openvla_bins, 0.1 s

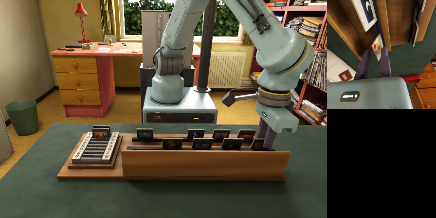R 238 64 510, -2 90 43, -1 -43 90, 25. Base. Camera 355, 2 -91 -42

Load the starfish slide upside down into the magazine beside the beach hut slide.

128 128 128 128 128 128 89 128 128 128
